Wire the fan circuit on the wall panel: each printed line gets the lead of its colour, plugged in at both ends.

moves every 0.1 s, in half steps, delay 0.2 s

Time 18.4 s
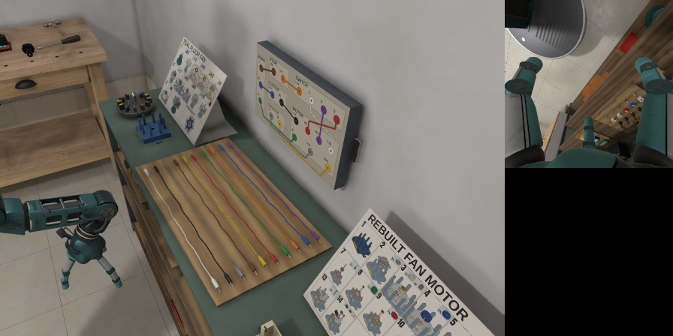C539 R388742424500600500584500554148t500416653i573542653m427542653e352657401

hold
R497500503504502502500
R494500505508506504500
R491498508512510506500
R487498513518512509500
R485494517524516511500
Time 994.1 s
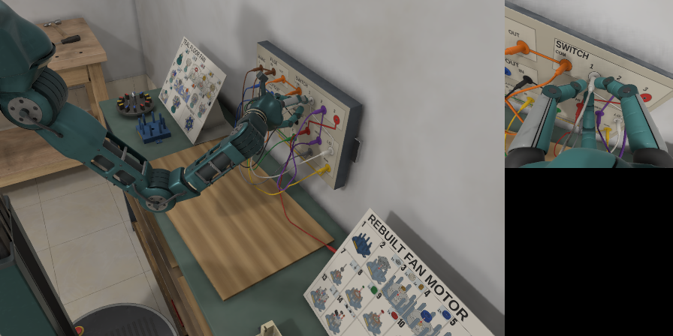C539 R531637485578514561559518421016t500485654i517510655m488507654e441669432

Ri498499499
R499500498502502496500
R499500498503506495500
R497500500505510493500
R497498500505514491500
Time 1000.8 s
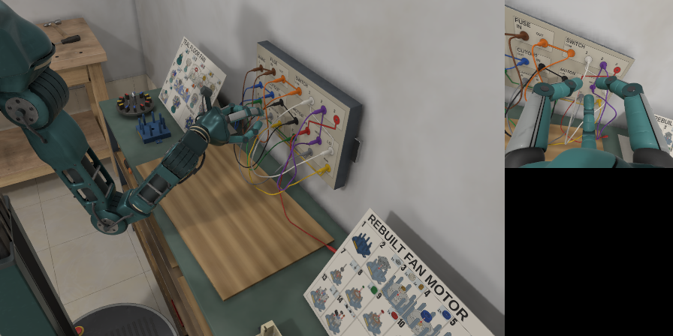C539 R500637467588502548547518413025t500480652i518510652m482510653e410685426

R481552423506512533500
R489556429508514535500
R494558435508514535500
R497560443508514535500
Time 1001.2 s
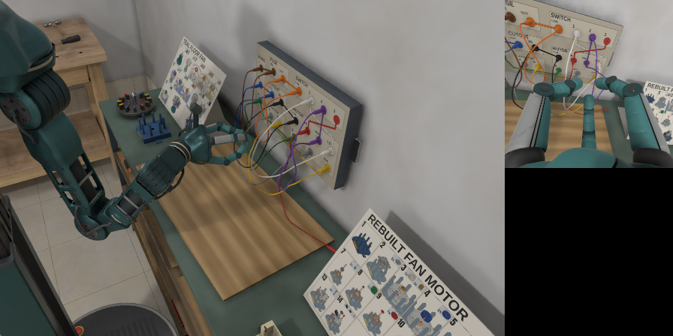C539 R492646450589518541535530411025t500480652i518510652m482510653e402687424

R501560448508514535500
R504560451508516535500
R508562455506516533500
R511564460508516532500
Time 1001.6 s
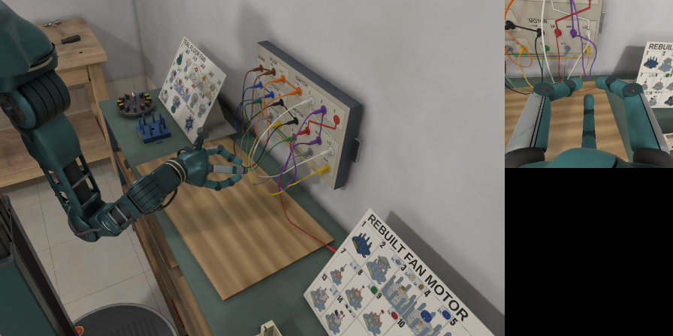C539 R491659437586537535517543411025t500480652i518510652m482510653e399687423

R515564462508516532500
R518564465508518532500
R520566468508518532500
R524568473508518532500
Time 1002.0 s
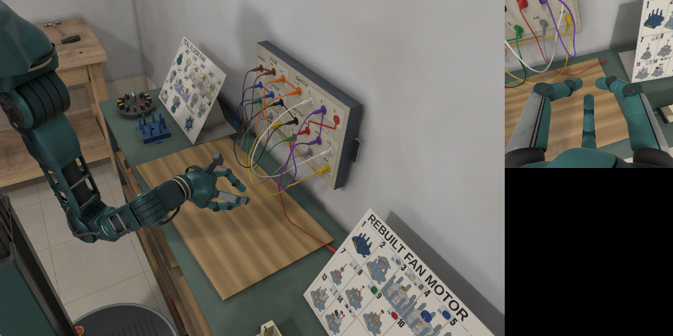C539 R493672428579555528496551414025t500480652i518510652m482510653e399687422

R530568476508518532500
R533570481508518532500
R540572486508518532500
R545574492508518532500
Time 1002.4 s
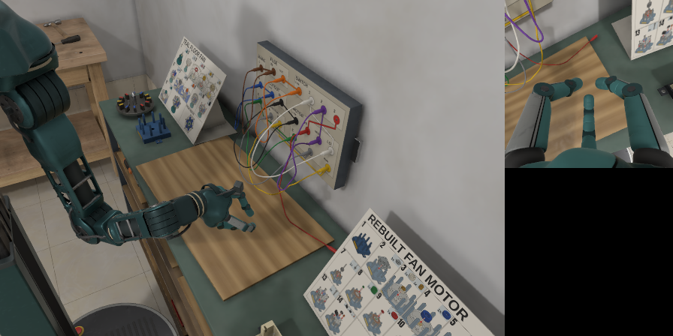C539 R497687422567570523473553419025t500480652i518510652m482510653e402687421

R554574503508520529500
R563574514508520529500
R568568527507520528500
R573562536506518526500
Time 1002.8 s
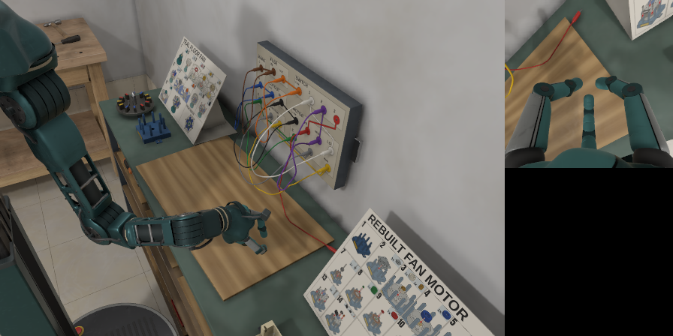C539 R507703420552583521451549428025t500480652i518510652m482510653e410685419

R571552543505516522500
R564540544504512515500
R550530537503508507500
R537520527
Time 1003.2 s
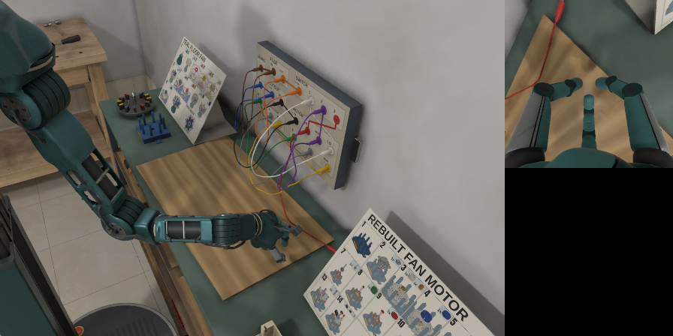C539 R521717426538590520433541438025t500480652i518510652m482510653e424680419

R522512518
hold
R501502502
hold
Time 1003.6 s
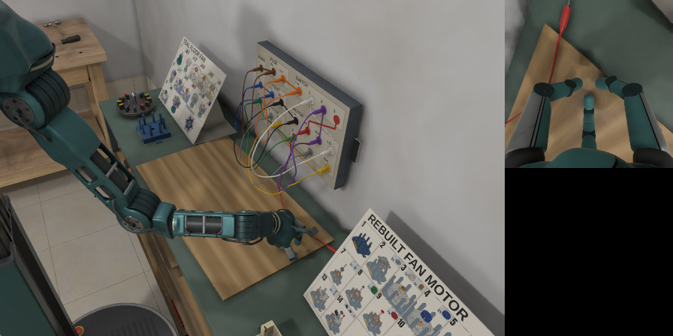C539 R529722432535592520429540442025t500480652i518510652m482510652e431676421

hold
Rt500485500i494497500m507496500
Rm507496501
Rt500484500m507496501
Rt500487500m508496500
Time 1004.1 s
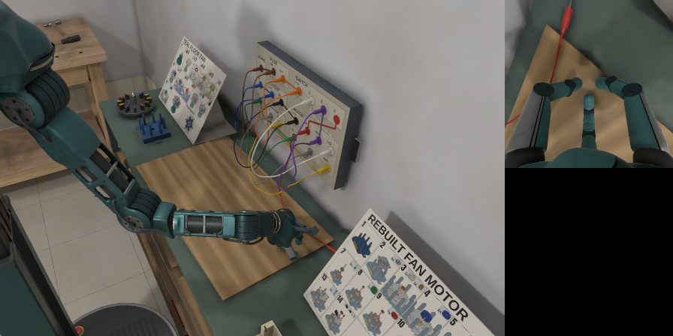C539 R530722432535591520430540442025t500477653i517510653m484509652e432676421

Rm506497499
Rm501499499
Rm497502499
Rm495503500
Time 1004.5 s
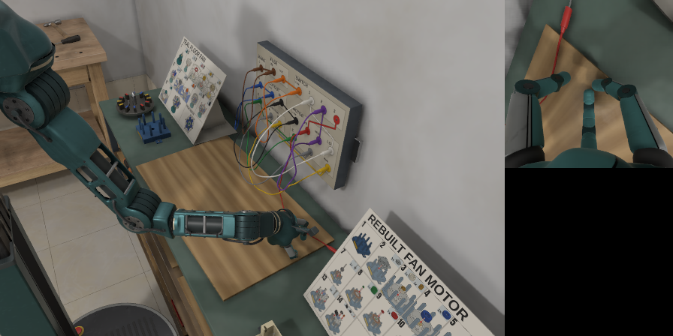C539 R530722432535591520430540441027t500457653i513507652m493504653e431676421

hold
hold
R513500513
R525502524498500501500
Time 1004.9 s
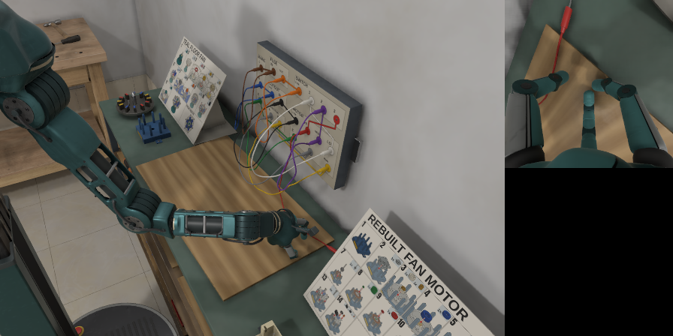C539 R530722432536591520430540441031t500456653i512507652m489506652e431676421

R534504532
R536506538m499501500
R535512536m498501501
R530518530m496502501
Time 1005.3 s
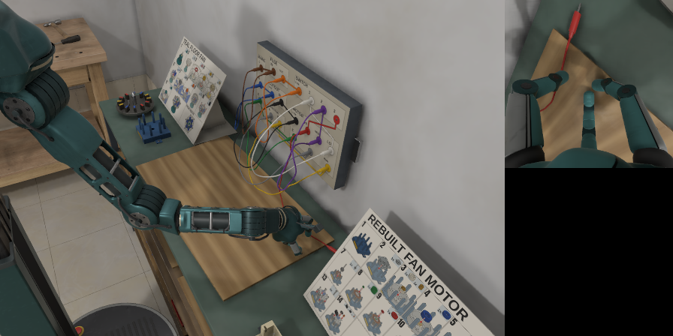C539 R534723436535592519429539441031t500456653i512507652m489506652e436673422

R519524520m494504503
R511530514i503501503m491505505
R505534509i505503504m489506506
R502536509
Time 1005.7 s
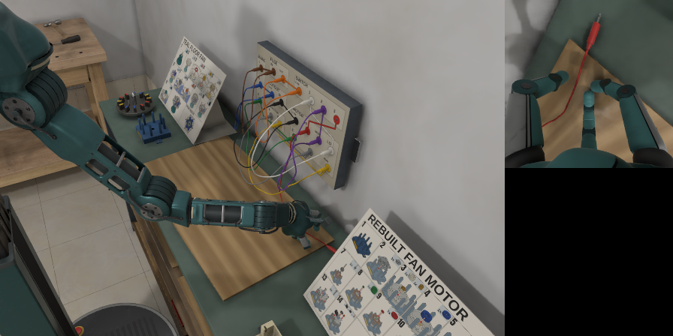C539 R540723441536591519429540441028t500456653i510506651m491505650e443668424

R502538509i508504505m488507506
hold
hold
R490538503
R475538497
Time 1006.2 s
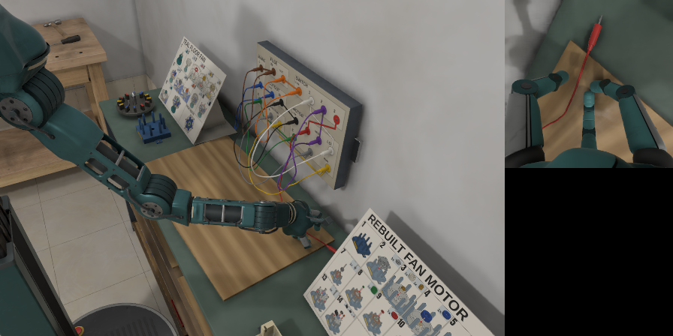C539 R540723441537591519430540442027t500456653i509505651m491505650e444668424

R455538492
R439538488
R426536485501498507500i505503502m495503503
R425536486i510506504m492505505
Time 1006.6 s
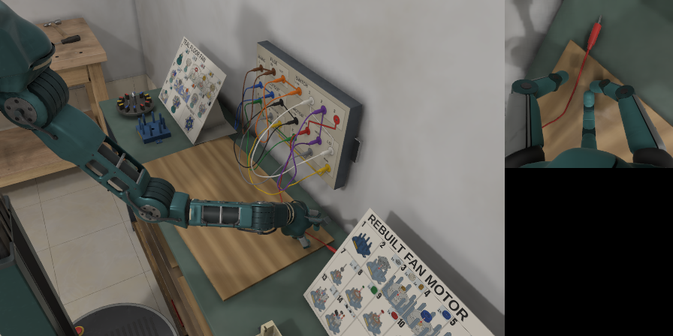C539 R539723441538590519430542441026t500456653i508505651m491505650e439671424

R429534488i515508506m490506506
R434532492i516509507m486508507
R435534493i516509507m484509507
R431534494i516509507m484509507
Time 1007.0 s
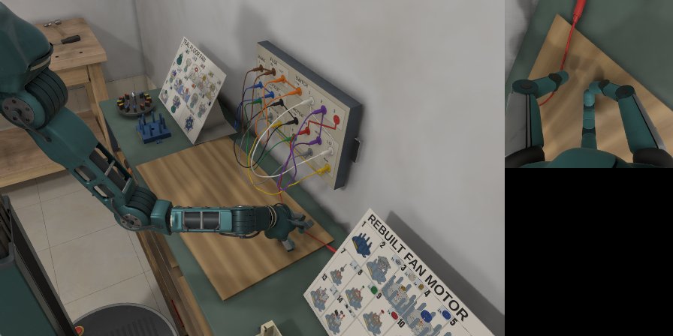C539 R527724438539590519431542441024t500456653i508505650m493504649e428678424

R428534497
R426536498
R429536501
R428536504
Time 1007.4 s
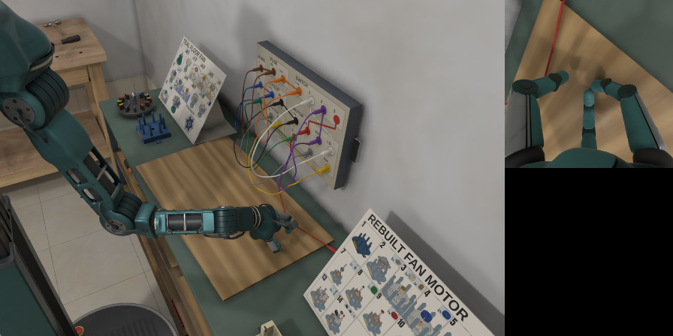C539 R517723437539590519431543441028t500456653i511507651m492505650e418683424

R429538508
R428538509
R513502500500500500500
hold
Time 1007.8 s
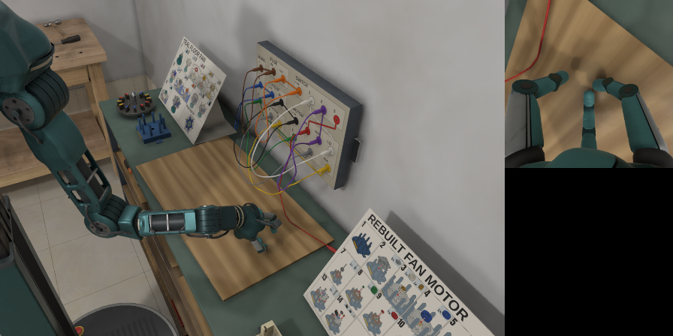C539 R507723438540590519431543441031t500456653i514508651m491505651e407686425

Rm499501501
R503512500m506497498
hold
R500508503i505503502
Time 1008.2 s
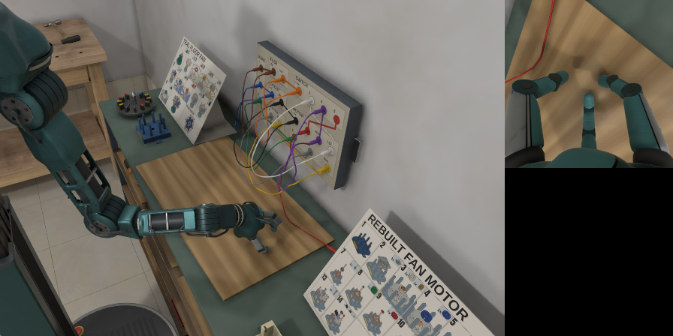C539 R509722438540590519432543441042t500456653i522513656m484509654e409686425

R498498501
R503490503499500506500i506503502
R513484507497500515500i505503502
R529482510496500521500i503502501
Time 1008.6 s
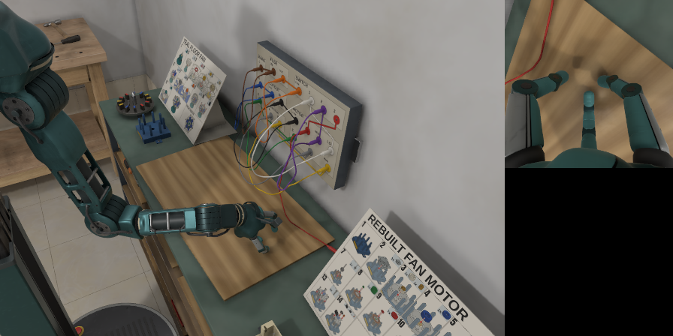C539 R509721438540590518431543441039t500456653i522513656m489506652e409686425

R550486511497500515500
R568490511
R576494511
R567498510
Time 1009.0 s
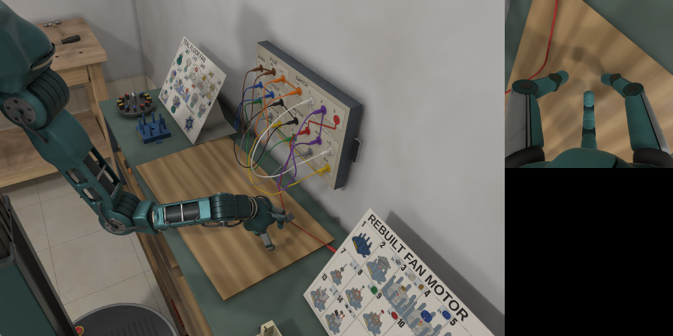C539 R514719439530594517427534440042t500456653i527516658m489506652e420682425

R538500505
hold
hold
R497500500500500500500
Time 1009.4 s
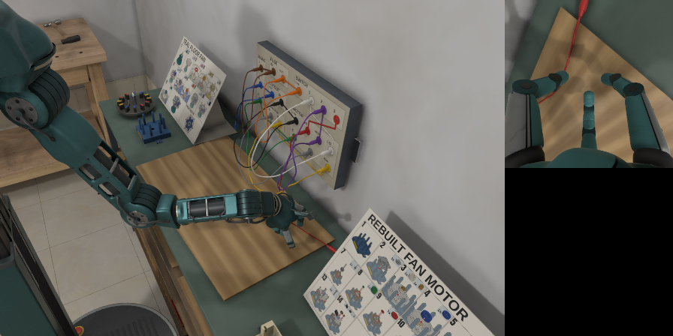C539 R528718441529594517427533440042t500456653i527516658m489506652e432676425

R500500500t500515500i492495496m503498500
Rt500517500i485491496m502499500
Rt500516500
Ri489494498
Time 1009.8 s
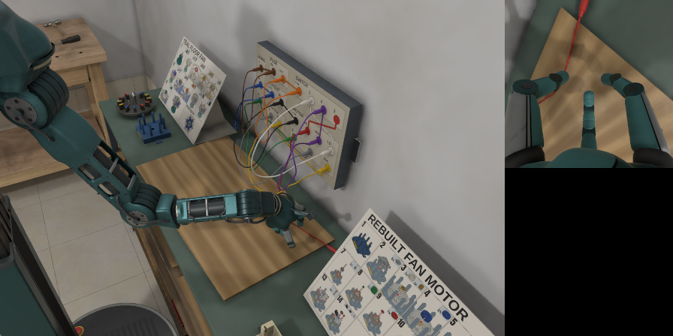C539 R527718441529594517427533440039t500459653i526515657m490506652e432676425

Ri493496498
hold
hold
hold
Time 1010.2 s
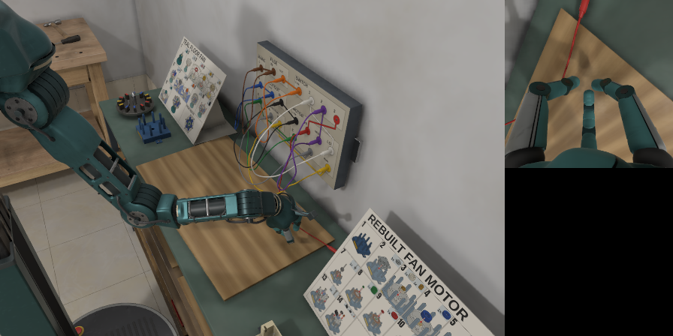C539 R527718441529594517427533440016t500474653i511506653m491505652e432676425

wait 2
R511500504
R526500510
R541500516
R551500518
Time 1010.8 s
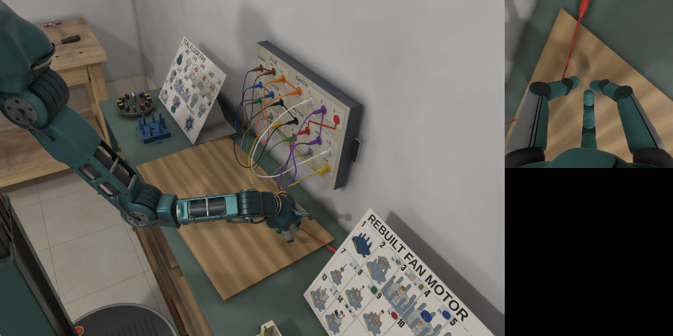C539 R528718441529594517427533440014t500475653i509505653m491505652e433675425

R558500520
R559500522500500497500
R551500518
R540500514
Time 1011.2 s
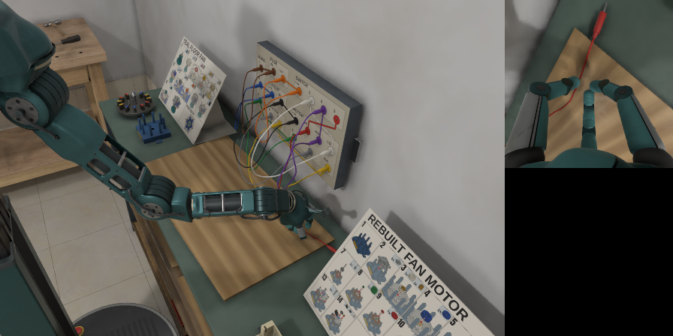C539 R538718444529594517427533440014t500475653i509505653m491505652e443669426

R530506515
R521512516
R512518511
R505518506
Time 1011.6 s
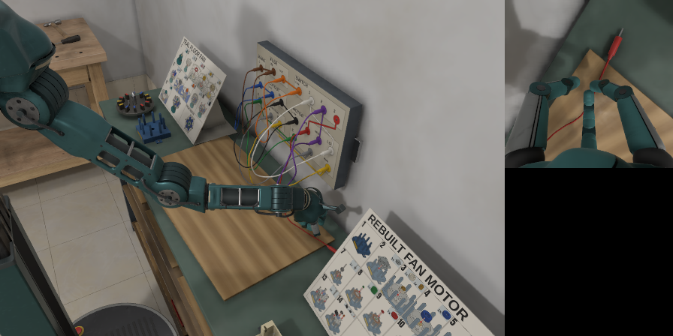C539 R547719448530594517427534440014t500475653i509505653m491505652e452659428

R501514502
R500512500
hold
Rm500500501
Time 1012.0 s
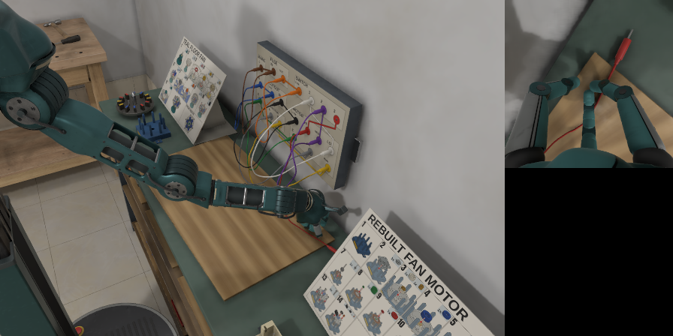C539 R549722449530594517427534440014t500475653i509505653m491505652e456656428

hold
Rm499500502
hold
Rm498501502
R499504498
R488504494m497502501
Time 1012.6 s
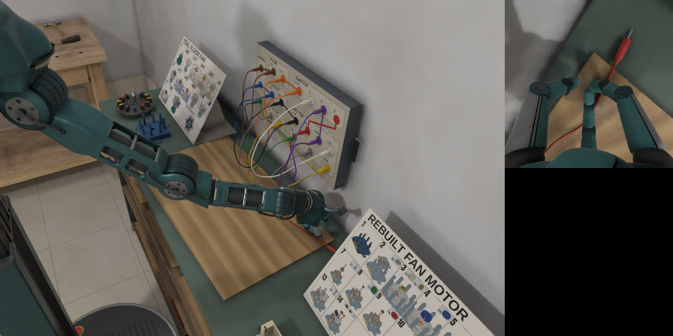C539 R549723449530594517427534440013t500475653i509505652m492505653e456655428

R474504490m496502500
R460504486m495503500
R452502485m494503501
R447502486
